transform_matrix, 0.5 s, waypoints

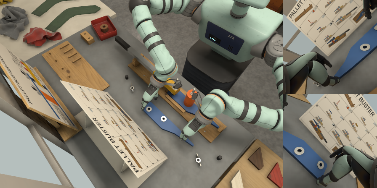R 604 -53 901, 0 0 -100, 100 -9 0, 46, tips 13 0 105, 12 79 106, 6 37 62. L 605 152 899, 0 0 -100, -100 3 0, 21, tips 13 -16 105, 13 -63 106, 5 -36 63. Base. Camera 898 192 1669, -35 -35 -87, -69 73 -1
right matrix: 0.089 0.996 0.004 0.604 0.996 -0.089 0.002 -0.053 0.002 0.004 -1.000 0.901; gripper: 0.046; thumb: 0.013 0.000 0.105; index: 0.012 0.079 0.106; middle: 0.006 0.037 0.062
left matrix: -0.028 -1.000 0.000 0.605 -1.000 0.028 0.001 0.152 -0.001 0.000 -1.000 0.899; gripper: 0.021; thumb: 0.013 -0.016 0.105; index: 0.013 -0.063 0.106; middle: 0.005 -0.036 0.063
base: 0.000 0.000 0.000

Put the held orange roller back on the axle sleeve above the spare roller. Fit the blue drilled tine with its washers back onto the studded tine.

right matrix: 0.081 0.997 0.007 0.605 0.997 -0.081 -0.006 -0.056 -0.005 0.007 -1.000 0.867; index: 0.012 0.078 0.106
left matrix: -0.027 -1.000 0.001 0.607 -1.000 0.027 0.000 0.149 0.000 -0.001 -1.000 0.867; thumb: 0.013 -0.017 0.105; index: 0.013 -0.061 0.106
